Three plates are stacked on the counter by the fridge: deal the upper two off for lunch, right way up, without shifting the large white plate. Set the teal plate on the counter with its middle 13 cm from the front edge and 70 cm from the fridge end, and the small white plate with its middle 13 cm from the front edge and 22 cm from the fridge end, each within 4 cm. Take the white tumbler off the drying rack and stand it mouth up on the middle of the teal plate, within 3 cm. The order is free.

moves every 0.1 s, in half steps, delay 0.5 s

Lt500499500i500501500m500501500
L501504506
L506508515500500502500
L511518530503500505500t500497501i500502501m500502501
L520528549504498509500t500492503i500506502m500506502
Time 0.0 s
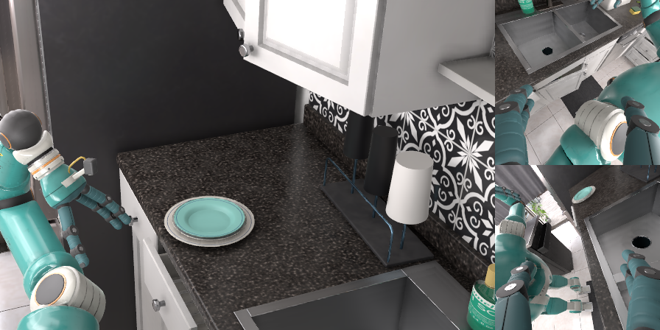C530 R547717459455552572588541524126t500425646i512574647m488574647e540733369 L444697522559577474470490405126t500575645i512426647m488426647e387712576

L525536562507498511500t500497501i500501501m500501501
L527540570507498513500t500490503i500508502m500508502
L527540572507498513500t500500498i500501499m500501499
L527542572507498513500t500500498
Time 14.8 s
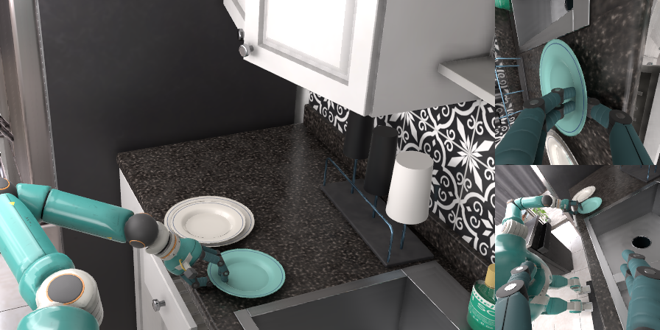C530 R547717459455552572588541524126t500425646i512574647m488574647e540733369 L495768586568570521433572479000t500508645i512491646m488491646e382709572

L498496499493500522500t500514500i500488500m500487500
L495496497493500522500t500505500i500496500m500495500
L488492494494498520500t500510500i500490500m500489500
L482486494496500517500t500504500i500495500m500495500
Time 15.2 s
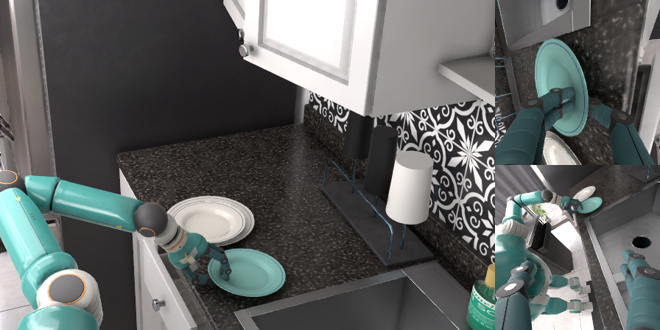C530 R547717459455552572588541524126t500425646i512574647m488574647e540733369 L495767586560578518425562477003t500510645i512489647m488489646e387706574

L480468494496500511500t500511500i500488500m500488500e496508501
L484452493497500505500t500504500i500496500m500496500
L486452495499500502500t500510500i500490500m500489500
L491460498t500510500i500491500m500491500
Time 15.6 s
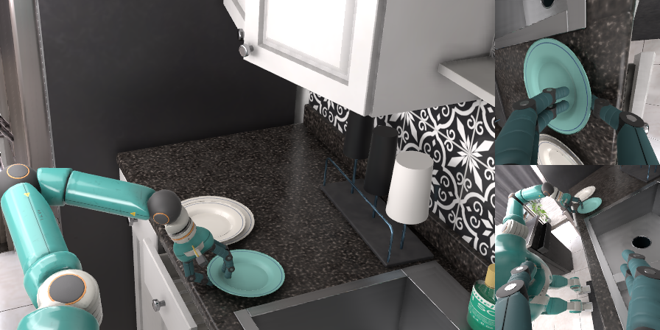C530 R547717459455552572588541524126t500425646i512574647m488574647e540733369 L494766586546588514416548474026t500522645i512479646m488479646e393705577

L496476499
hold
L500498500
hold
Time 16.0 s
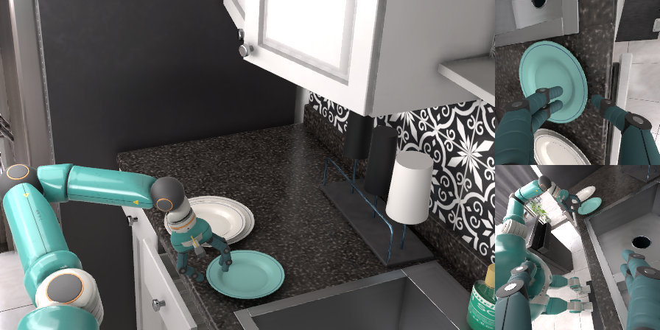C530 R547717459455552572588541524126t500425646i512574647m488574647e540733369 L490760584538592512412540473044t500531646i512470647m488469646e393705578

hold
L502498508498496500500
L502496516497490503500
L501492531495482505500
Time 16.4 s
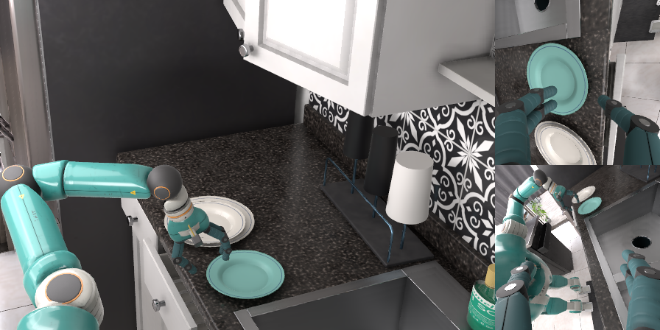C530 R547717459455552572588541524126t500425646i512574647m488574647e540733369 L488754584537592511412539472062t500540646i512461647m488461646e392705577

L500488543491474506500
L500488551490470509500
L500488553490468509500
L498490552490466509500
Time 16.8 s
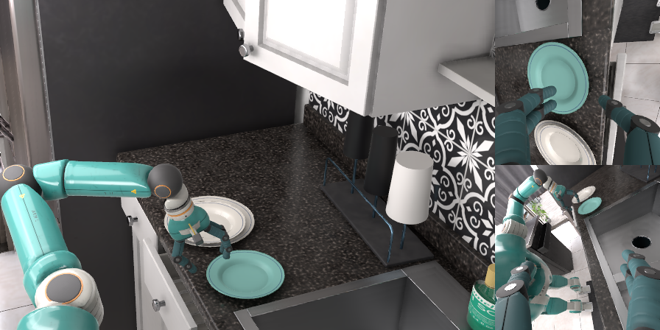C530 R547717459455552572588541524126t500425646i512574647m488574647e540733369 L489754585537592511413539470062t500540646i512461647m488461646e392705577

L495494550490466509500
L497496550492468508500
L497500548492468508500
L494504546492466510500
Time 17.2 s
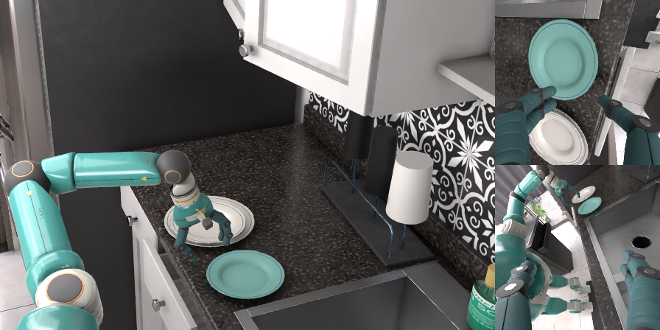C530 R547717459455552572588541524126t500425646i512574647m488574647e540733369 L488752595529595512418531452062t500540646i512461647m488461646e397704579

L494508545492466510500
L494512543494466508500
L491516541494466508500
L493518539492468508500
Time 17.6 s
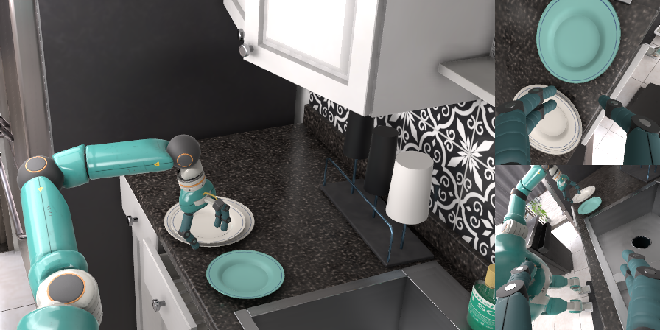C530 R547717459455552572588541524126t500425646i512574647m488574647e540733369 L488750605521597511431522431062t500540646i512461647m488461646e403702581

L492522537492468508500
L492522535494468508500
L490520529496472507500
L492516520497480505500
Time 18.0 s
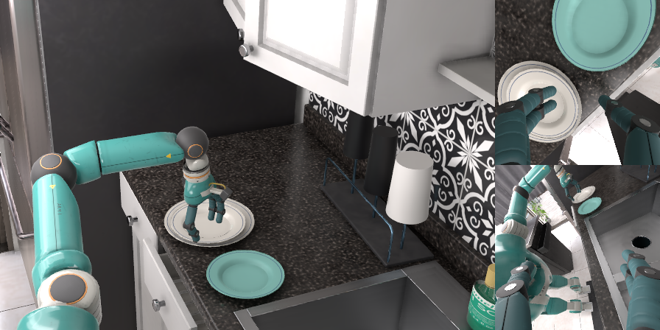C530 R547717459455552572588541524126t500425646i512574647m488574647e540733369 L486752615511599509450513414062t500540646i512461647m488461646e409701583

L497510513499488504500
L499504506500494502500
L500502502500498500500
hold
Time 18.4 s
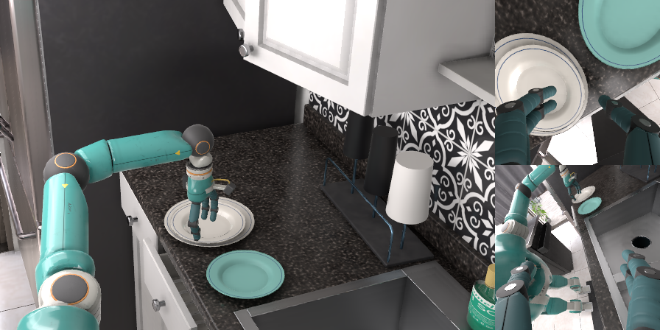C530 R547717459455552572588541524126t500425646i512574647m488574647e540733369 L484757623504600505471506404062t500540646i512461647m488461646e415702585

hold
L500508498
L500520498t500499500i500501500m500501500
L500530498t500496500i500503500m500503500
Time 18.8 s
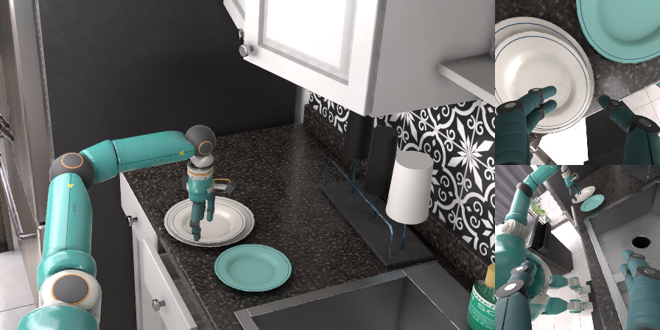C530 R547717459455552572588541524126t500425646i512574647m488574647e540733369 L483759625501600504479504402062t500540646i512461647m488461646e418702585

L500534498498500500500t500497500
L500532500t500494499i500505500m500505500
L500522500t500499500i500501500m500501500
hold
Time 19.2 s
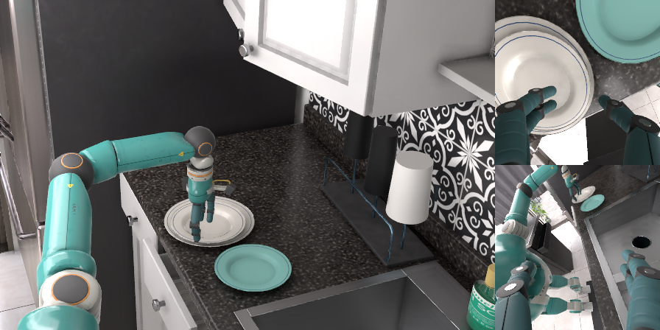C530 R547717459455552572588541524126t500425646i512574647m488574647e540733369 L483760625501600504479504402062t500540646i512461647m488461646e418702585

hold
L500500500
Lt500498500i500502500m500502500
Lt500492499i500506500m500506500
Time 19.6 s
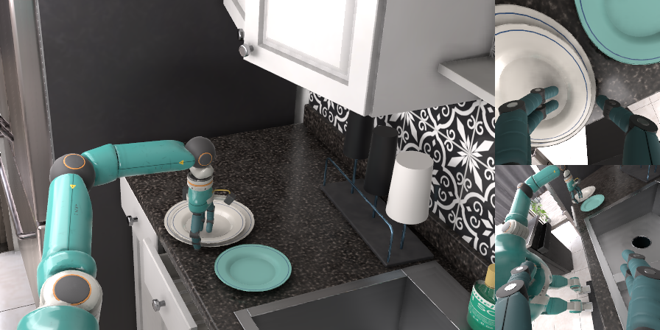C530 R547717459455552572588541524126t500425646i512574647m488574647e540733369 L483767625501600503479503402054t500536645i512465647m488464646e418703585

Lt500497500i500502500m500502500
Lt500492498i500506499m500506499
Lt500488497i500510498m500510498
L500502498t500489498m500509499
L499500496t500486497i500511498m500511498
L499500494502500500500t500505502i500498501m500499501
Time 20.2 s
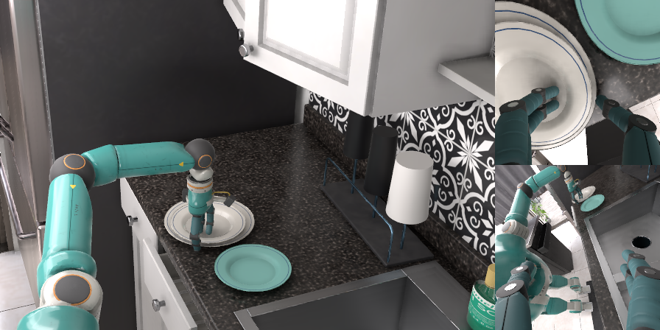C530 R547717459455552572588541524126t500425646i512574647m488574647e540733369 L483767625501600503479503402051t500534645i512466647m488466646e418703585

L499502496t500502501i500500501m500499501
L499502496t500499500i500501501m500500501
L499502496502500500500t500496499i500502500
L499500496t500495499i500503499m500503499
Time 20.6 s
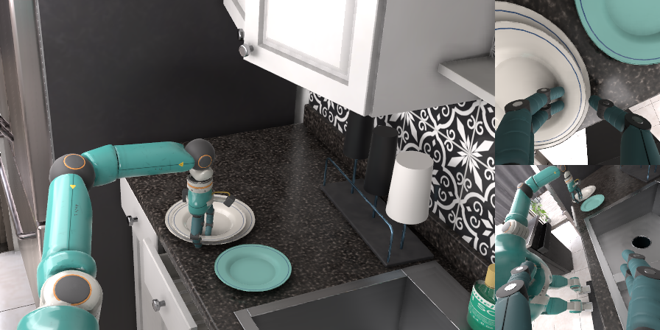C530 R547717459455552572588541524126t500425646i512574647m488574647e540733369 L483768624501600503479503402033t500524643i512474645m488474645e418703585

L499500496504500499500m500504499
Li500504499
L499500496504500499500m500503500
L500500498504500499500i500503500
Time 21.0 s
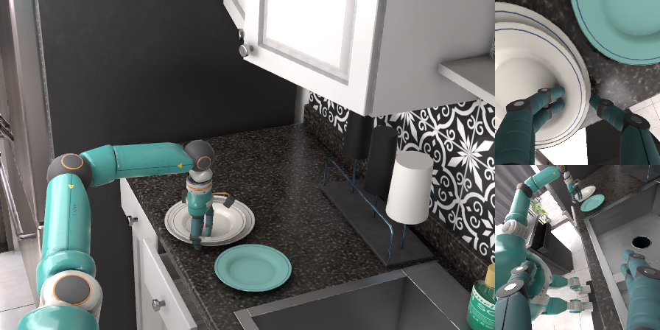C530 R547717459455552572588541524126t500425646i512574647m488574647e540733369 L483767623501600504479504402035t500525645i512474646m488473646e417702585

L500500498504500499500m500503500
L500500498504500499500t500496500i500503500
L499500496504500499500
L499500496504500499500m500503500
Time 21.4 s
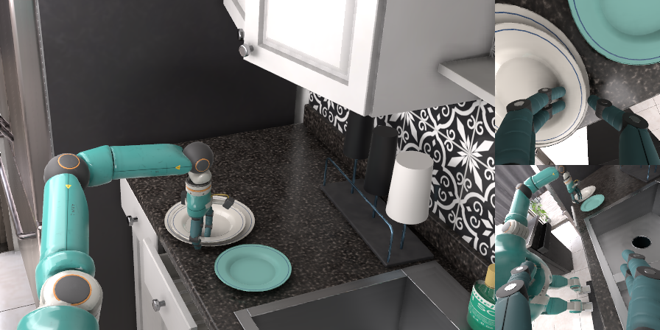C530 R547717459455552572588541524126t500425646i512574647m488574647e540733369 L483767623502600506479507402031t500523644i512475646m488475646e416702585

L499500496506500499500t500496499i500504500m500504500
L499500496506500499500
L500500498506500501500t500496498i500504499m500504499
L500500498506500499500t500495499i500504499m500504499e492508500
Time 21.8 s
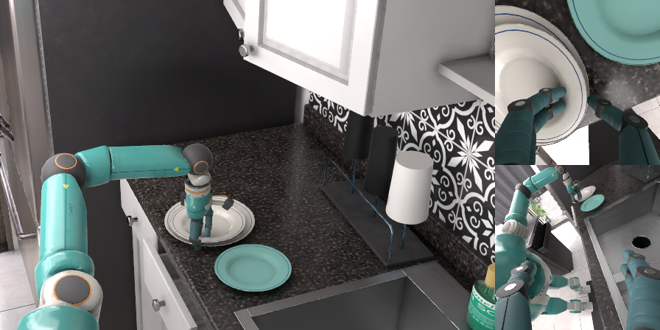C530 R547717459455552572588541524126t500425646i512574647m488574647e540733369 L483767622503599510479510403030t500523644i512476646m488476646e414702584

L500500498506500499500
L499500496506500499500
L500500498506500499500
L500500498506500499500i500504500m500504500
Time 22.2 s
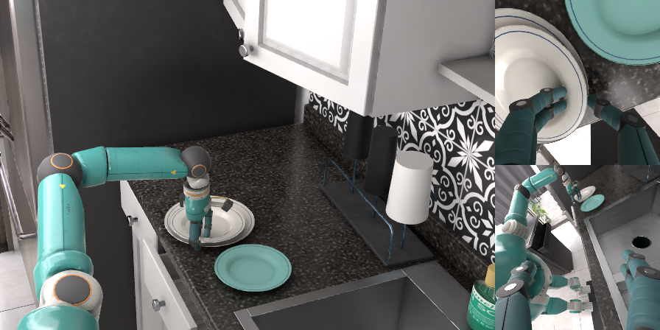C530 R547717459455552572588541524126t500425646i512574647m488574647e540733369 L482767622504599514479514403027t500521645i512477646m488477646e412702584

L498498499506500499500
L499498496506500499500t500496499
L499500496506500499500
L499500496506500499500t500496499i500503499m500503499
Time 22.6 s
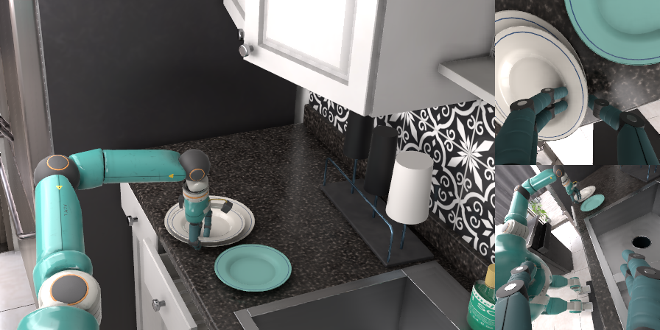C530 R547717459455552572588541524126t500425646i512574647m488574647e540733369 L482767621504598519479519404024t500520645i512478646m488478646e410703584

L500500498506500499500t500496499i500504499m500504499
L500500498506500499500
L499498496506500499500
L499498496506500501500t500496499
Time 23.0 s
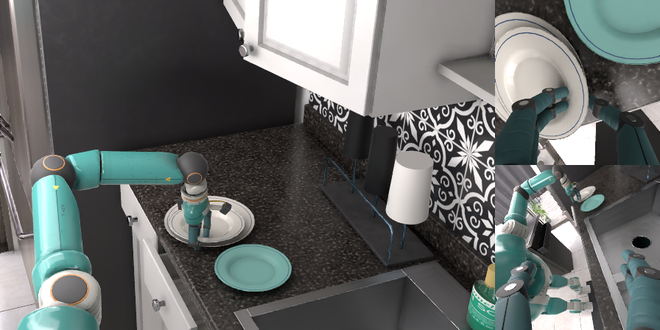C530 R547717459455552572588541524126t500425646i512574647m488574647e540733369 L482766621506597523480524405022t500519645i512480646m488479646e409702583

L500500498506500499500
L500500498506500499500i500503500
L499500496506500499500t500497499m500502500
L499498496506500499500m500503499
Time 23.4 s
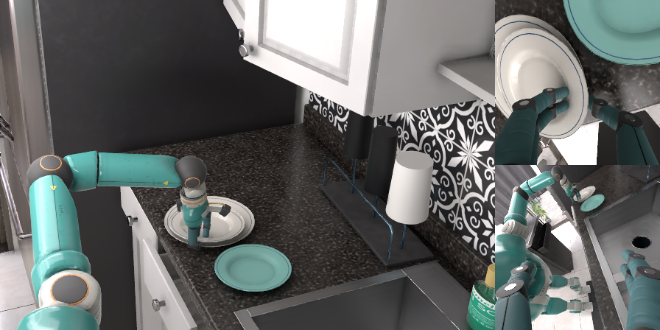C530 R547717459455552572588541524126t500425646i512574647m488574647e540733369 L482766620507596528480528406020t500518644i512480646m488480646e407702583

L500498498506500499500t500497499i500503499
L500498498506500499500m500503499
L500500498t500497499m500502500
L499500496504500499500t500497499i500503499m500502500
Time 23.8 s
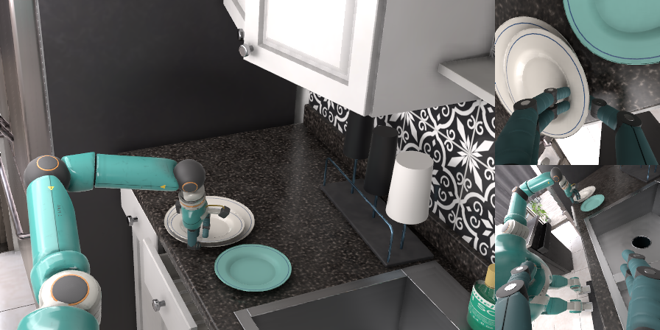C530 R547717459455552572588541524126t500425646i512574647m488574647e540733369 L482766620507594532480533408016t500516644i512482646m488482646e406702582

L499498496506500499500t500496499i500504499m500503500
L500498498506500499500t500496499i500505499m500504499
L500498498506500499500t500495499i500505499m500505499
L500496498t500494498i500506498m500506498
